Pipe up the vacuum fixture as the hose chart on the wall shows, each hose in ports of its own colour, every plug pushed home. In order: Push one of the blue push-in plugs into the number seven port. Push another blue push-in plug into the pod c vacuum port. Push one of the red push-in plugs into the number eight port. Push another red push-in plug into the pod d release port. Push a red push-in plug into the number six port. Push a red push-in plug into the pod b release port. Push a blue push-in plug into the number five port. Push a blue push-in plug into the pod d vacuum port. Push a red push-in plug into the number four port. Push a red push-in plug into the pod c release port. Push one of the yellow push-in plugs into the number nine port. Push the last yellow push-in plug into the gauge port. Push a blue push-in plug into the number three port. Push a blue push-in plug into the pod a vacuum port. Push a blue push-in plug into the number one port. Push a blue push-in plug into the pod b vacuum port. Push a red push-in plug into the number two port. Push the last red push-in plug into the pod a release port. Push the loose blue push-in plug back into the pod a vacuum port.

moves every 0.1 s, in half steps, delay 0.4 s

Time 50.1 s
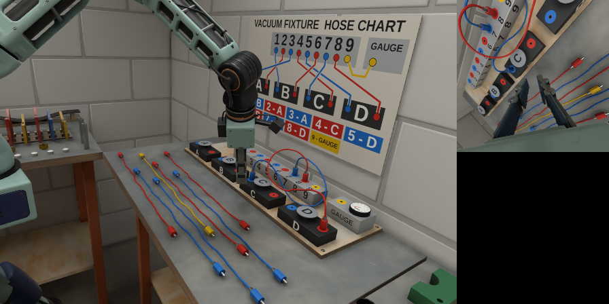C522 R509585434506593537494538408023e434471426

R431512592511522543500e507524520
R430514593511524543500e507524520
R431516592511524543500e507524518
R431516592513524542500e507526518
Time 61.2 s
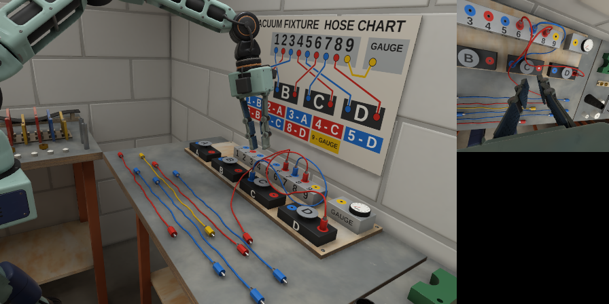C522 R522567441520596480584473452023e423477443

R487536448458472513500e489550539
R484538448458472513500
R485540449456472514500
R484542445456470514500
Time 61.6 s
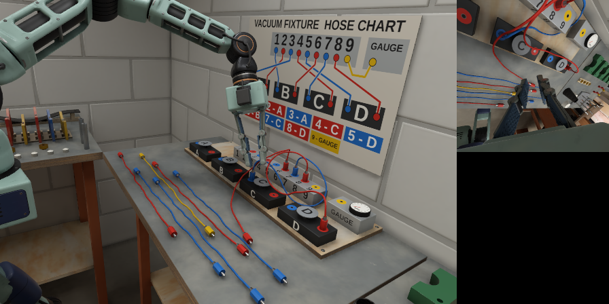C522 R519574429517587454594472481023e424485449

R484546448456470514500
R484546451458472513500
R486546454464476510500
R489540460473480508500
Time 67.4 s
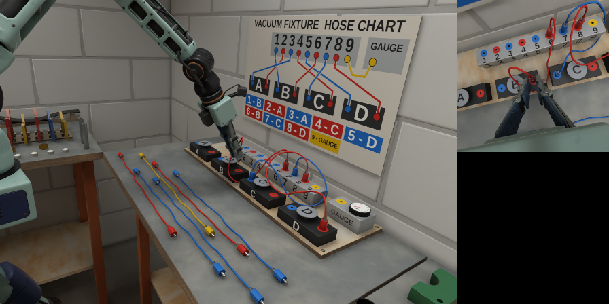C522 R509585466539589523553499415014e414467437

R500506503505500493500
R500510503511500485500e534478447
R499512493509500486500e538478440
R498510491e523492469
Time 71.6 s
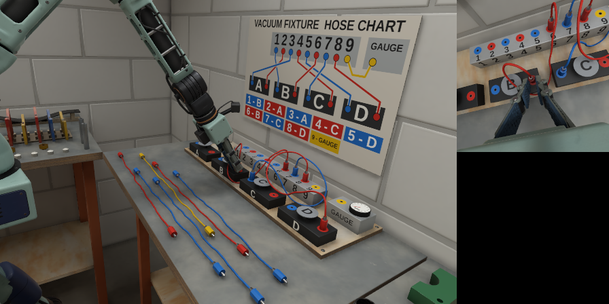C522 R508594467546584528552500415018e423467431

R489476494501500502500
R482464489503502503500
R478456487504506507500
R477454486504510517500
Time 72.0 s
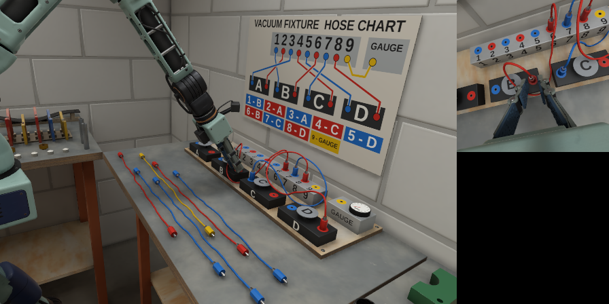C522 R508594467546584528552500415023e423467431

R478460487507516526500
R479472491508522533500
R479484494509528540500
R477498498510530545500
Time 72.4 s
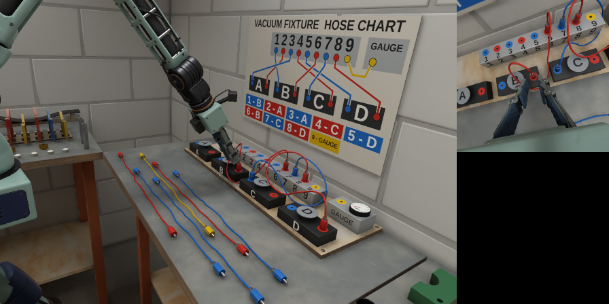C522 R504585464543585529550504413023e418461426

R474506504509530547500
R473512505511528546500
R471516506512528545500
R471518506512530545500
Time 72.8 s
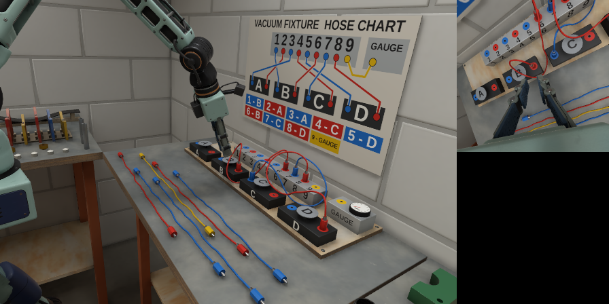C522 R499579462525593528530520407023e412461431

R471518506510530545500e545536509
R471518506511528543500e545536506
R470518505511528543500
R471518504512528545500
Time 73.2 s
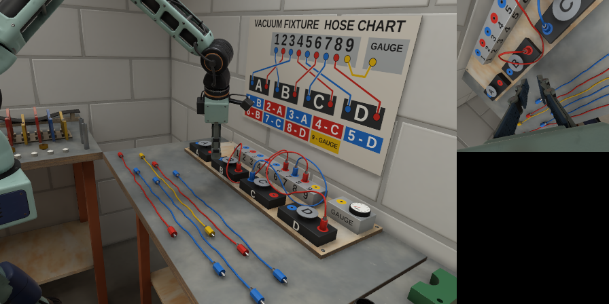C522 R493582463499594533499533406023e420467434

R470520505512528545500
R469520503512530545500
R469520503511530543500
R469520503511528543500
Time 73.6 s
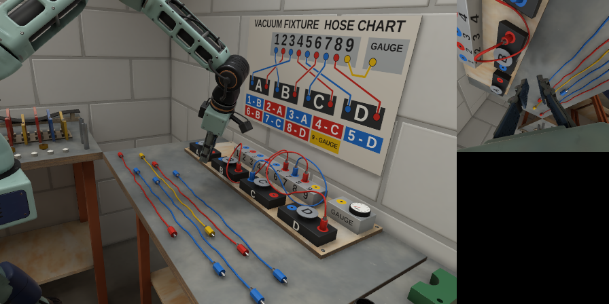C522 R486586464476587543467534412023e429474435

R469520503511528543500
R467520502511528543500
R467520502510526542500e535540491
R469520503509522535500
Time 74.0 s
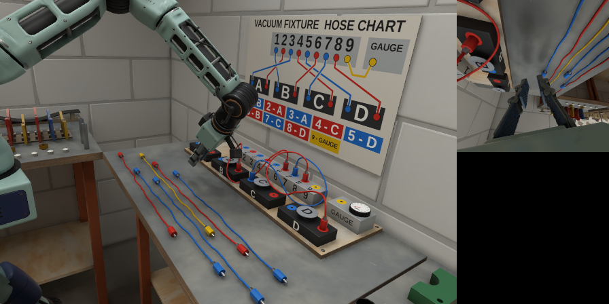C522 R480590466461572557438525426023e440481432

R468518506507518526500
R476512503503512516500
R483508502501504507500
R493504501
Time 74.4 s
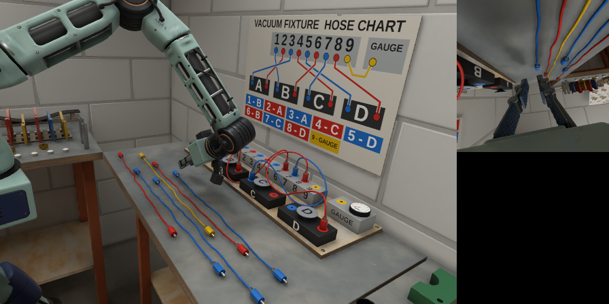C522 R473595466454553571419507442023e448490429

R497502500500500500500
hold
hold
R497510508
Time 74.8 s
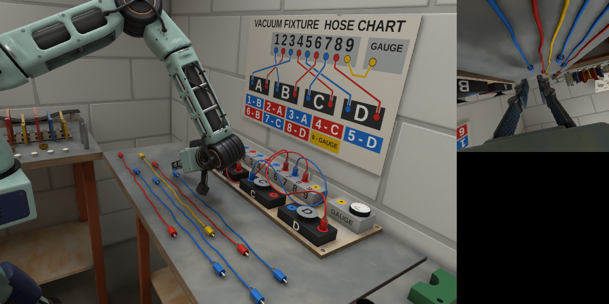C522 R468597467454546576415499448023e451493428

R492522515500498500500
R490528516
R492528515
R495522510
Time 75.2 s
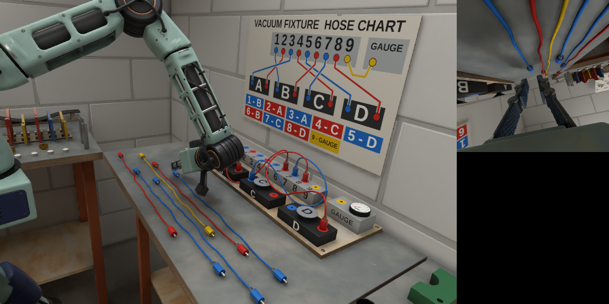C522 R468597467454546576414500448023e451493428

R498516504500500500476
hold
R500502500
hold
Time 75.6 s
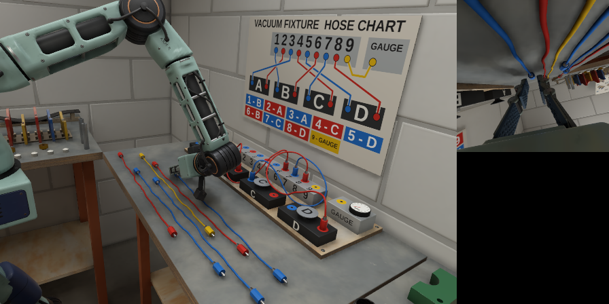C522 R466603470453546575415499447023e452497430

R500498500
R500492497499498498500
R503482495499498496500
R509466492498494491500
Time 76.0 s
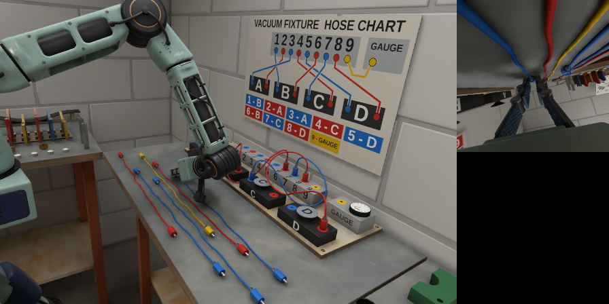C522 R466605471453546575415499447014e453499430

R518454490497488484500
R530444492495482476500e468456506
R543442497492476470500
R555444502490472464500
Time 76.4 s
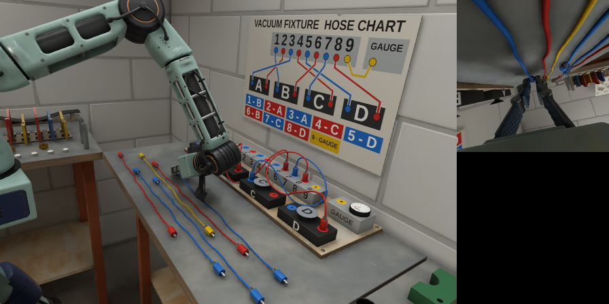C522 R466602470453548574416501446014e452496430

R563448506490472461500
R566448509491472460500
R567448510491470460500
R566450509491470460500
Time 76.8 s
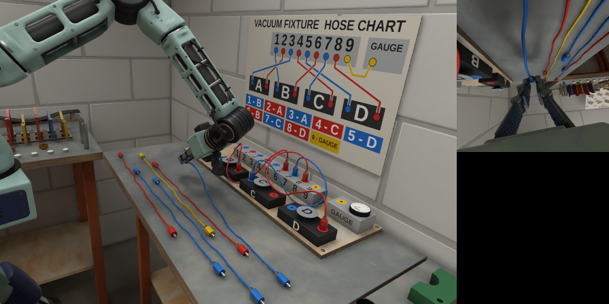C522 R474590469453561564426514434014e445487431

R566450509491472460500
R563450509491472460500
R562454510491472460500
R563460509491472460500e481494514
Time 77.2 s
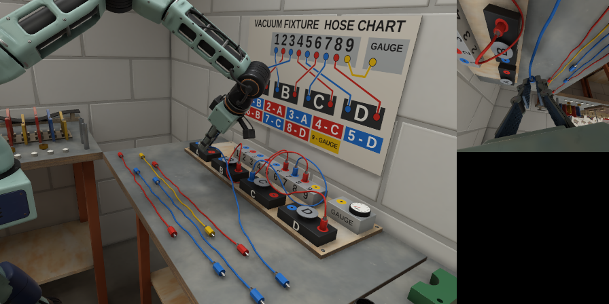C522 R489578470462578549450528418014e440481432

R562464507491472460500
R562478507491472460500
R563492506491472460500
R563508506493474461500
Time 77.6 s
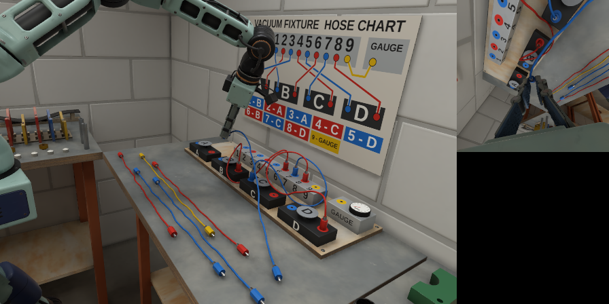C522 R503568472478590537479533408014e436478433

R562520507491474460500
R561528506491472460500
R559532504491472460500
R555534502491474460500
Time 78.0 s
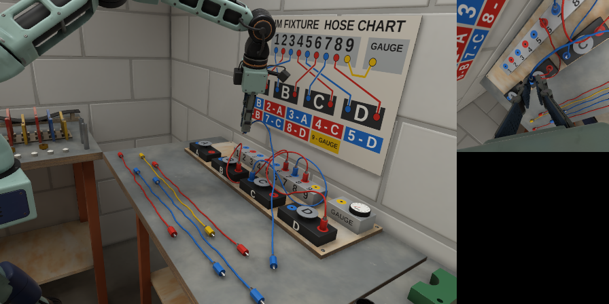C522 R517564473499596528509528405014e434479436

R549538502491476463500
R540542503492480470500
R530546501495484476500e501514510
R517546498497490484500e504514507
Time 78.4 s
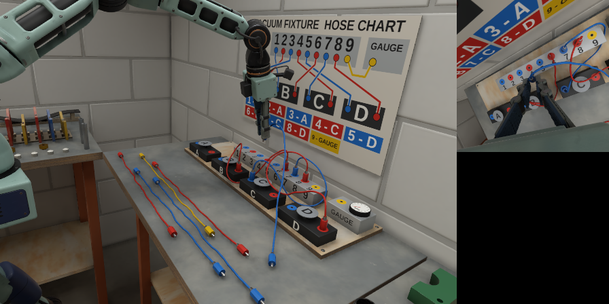C522 R530570475522595524536515408014e433480439

R507540499499496493500e507512505
R503528497500498497500
R500518500
R500508500
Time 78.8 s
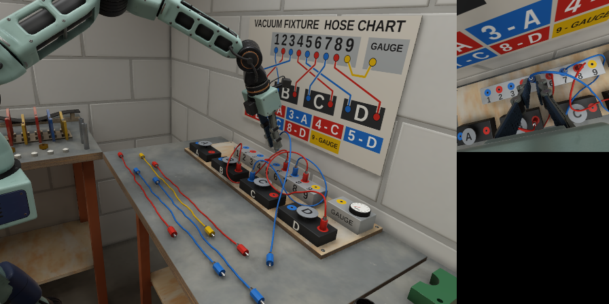C522 R538579475538589524551501414014e432483441

hold
hold
hold
R499510498
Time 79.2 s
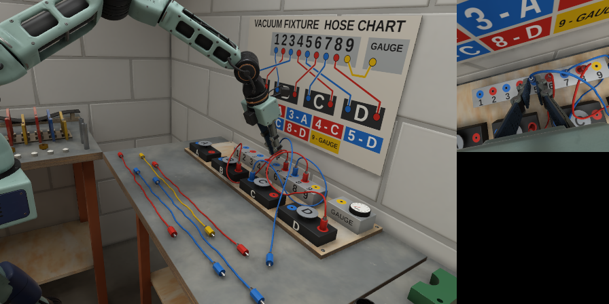C522 R539584475539589524553500415014e434485441

R497520497
R499524498
R500520500
R498520501498500501500
R495526504498500504500
